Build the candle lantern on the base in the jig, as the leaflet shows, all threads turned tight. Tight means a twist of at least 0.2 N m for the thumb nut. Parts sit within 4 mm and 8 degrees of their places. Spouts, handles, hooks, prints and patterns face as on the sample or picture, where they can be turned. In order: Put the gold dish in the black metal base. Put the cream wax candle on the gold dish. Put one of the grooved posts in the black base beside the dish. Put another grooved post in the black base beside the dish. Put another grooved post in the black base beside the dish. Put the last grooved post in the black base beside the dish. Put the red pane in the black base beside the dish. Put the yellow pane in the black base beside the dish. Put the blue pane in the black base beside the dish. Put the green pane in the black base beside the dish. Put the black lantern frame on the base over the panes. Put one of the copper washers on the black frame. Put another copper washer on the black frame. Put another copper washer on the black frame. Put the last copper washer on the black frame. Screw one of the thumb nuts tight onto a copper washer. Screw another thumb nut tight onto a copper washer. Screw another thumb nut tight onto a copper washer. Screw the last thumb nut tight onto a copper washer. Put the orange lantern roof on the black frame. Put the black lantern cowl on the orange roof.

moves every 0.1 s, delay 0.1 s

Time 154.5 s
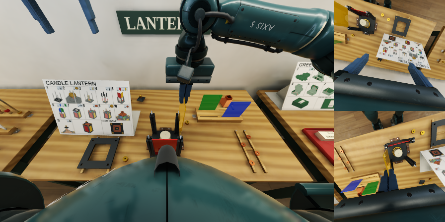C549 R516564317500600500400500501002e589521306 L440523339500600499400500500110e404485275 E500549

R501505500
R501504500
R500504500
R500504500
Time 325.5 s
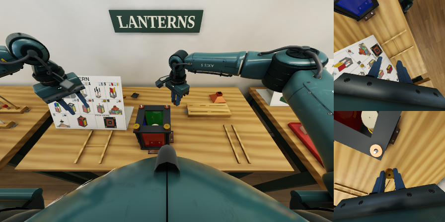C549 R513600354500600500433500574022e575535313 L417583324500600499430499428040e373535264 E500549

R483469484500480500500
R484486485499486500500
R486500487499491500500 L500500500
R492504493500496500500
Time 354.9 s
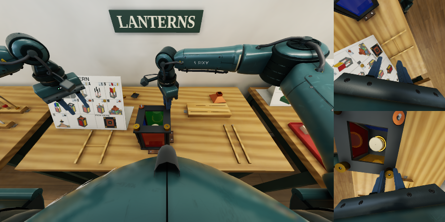C549 R503596343501600501474500596022e571530313 L417583324500600499430499428040e373535264 E500549

R500500499500557501500
R500500499500557501500
R500500499500558501500
R500500499500558501500
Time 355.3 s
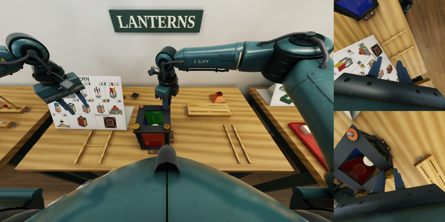C549 R503596343500600501556499583022e570528313 L417583324500600499430499428040e373535264 E500549

R500500499500557501500
R500500499500550501500e500493499
R500500499500543501500
R500500499500535501500
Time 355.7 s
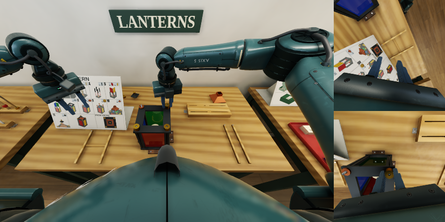C549 R503596343500600501599500514022e570526312 L417583324500600499430500428040e373535264 E500549

R500500499500529501500
R500500499500527501500
R500500499500526501500
R500500499500526501500
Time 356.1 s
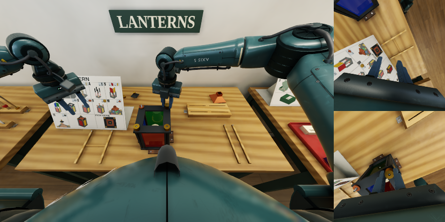C549 R503596343500600501594500467022e570525312 L417583324500600499430500428040e373535264 E500549

R500500499500525501500
R500500500500494500500
hold
hold
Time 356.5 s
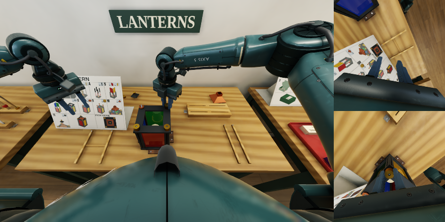C549 R503596343500600501586501449022e569524312 L417583324500600499430500428040e373535264 E500549

hold
hold
R500500500500505500500
R500500500500509500500
R500500500500507500500
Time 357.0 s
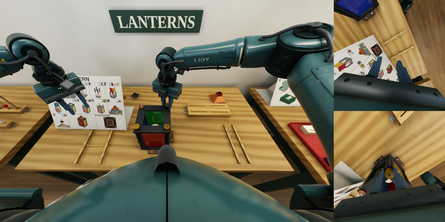C549 R503596343500600501587501451022e569524312 L417583324500600499430500428040e373535264 E500549

hold
hold
R500500500500501500518
hold
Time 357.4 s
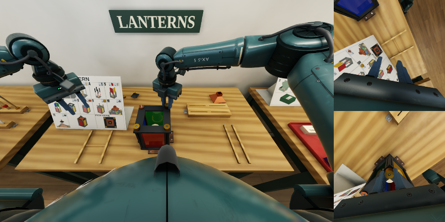C549 R503596343500600501585501447022e569524312 L417583324500600499430500428040e373535264 E500549

hold
hold
hold
hold
R500496500
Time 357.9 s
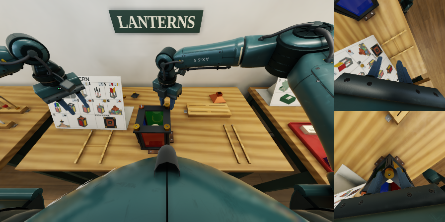C549 R503596343500600501584501446040e569524312 L417583324500600499430500428040e373535264 E500549

R500490500
R500484500500500500503
R500480500
R501480500
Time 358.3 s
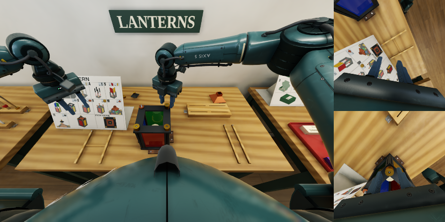C549 R503592343500600501584501446041e570522312 L417583324500600499430500428040e373535264 E500549

R500482500
R500490500
R500497500
hold
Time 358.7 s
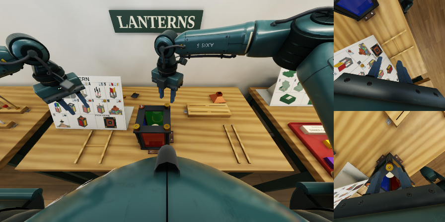C549 R503585343500600501584501446043e570519311 L417583324500600499430500428040e373535264 E500549

hold
B500500502
B500500508
R500500500 B501500517
B501501526
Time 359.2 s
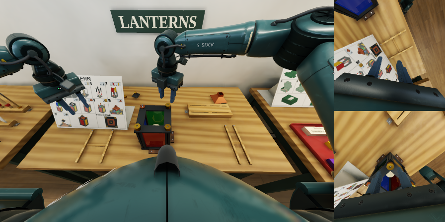C549 R503585343500600501584501446043e571519310 L417583324500600499430499428040e373535265 E500549

B501501534
B501501541
B501501549
B501501556
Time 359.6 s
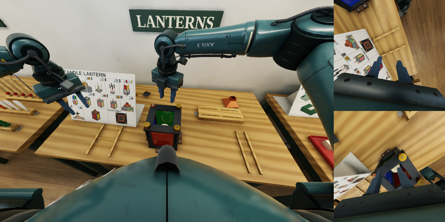C549 R503585343500600501584501446043e572519310 L417583324500600499430500428040e373535266 E500549

B502501562
B502501567
B502501572
B502501576
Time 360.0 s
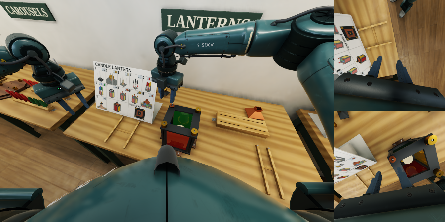C549 R503585343500600501584501446043e572519309 L417583324500600499430500428040e374535267 E500549

B502501578
B502502580
B502502580
B503501580
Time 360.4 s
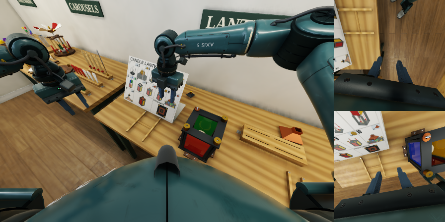C549 R503585343500600501584501446043e570519311 L417583324500600499430500428040e372535264 E500549

B503501579
B502501577
B502502574
B502502570
